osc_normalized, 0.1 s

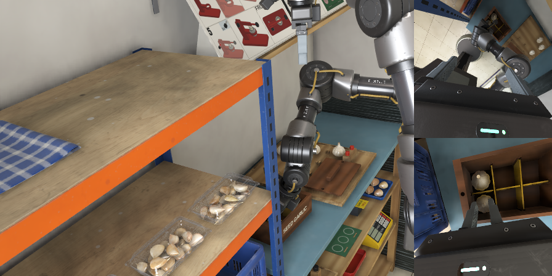R 529 -31 930, 41 -5 -91, -12 -99 0, 24. L 426 -42 1463, 0 0 -100, 34 -94 0, 110. Base. Camera 53 1015 1811, 49 -75 -45, -86 -49 -12

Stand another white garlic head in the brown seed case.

[0.027, -0.079, 0.067, 0.000, 0.000, 0.000, 0.56, 0.000, 0.000, 0.000, 0.000, 0.000, 0.000, -1.00, 0.000, 0.000, 0.000]
